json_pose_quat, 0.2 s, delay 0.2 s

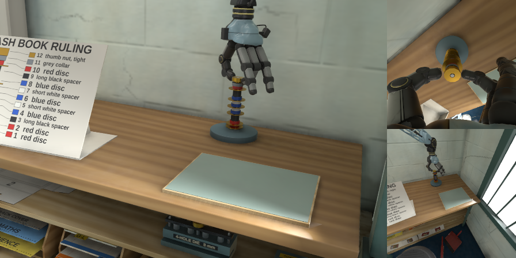R 854 -309 167, 1 0 -100, -33 -94 0, 41, tips 0 -33 157, 30 107 170, 0 32 160, -30 109 169. Base. Camera -73 -927 385, 73 61 -32, 65 -76 5
{"arm": {"position": [0.854, -0.309, 0.167], "rotation": [0.000, 0.986, -0.168, 0.003], "gripper": 0.041, "thumb": [0.000, -0.033, 0.157], "index": [0.030, 0.107, 0.170], "middle": [0.000, 0.032, 0.160], "ring": [-0.030, 0.109, 0.169]}, "base": [0.000, 0.000, 0.000]}

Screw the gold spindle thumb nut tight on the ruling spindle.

{"arm": {"position": [0.853, -0.309, 0.167], "rotation": [0.000, 0.975, 0.221, 0.003], "thumb": [0.000, -0.033, 0.158], "index": [0.030, 0.123, 0.158], "middle": [0.000, 0.031, 0.160], "ring": [-0.030, 0.124, 0.157]}}
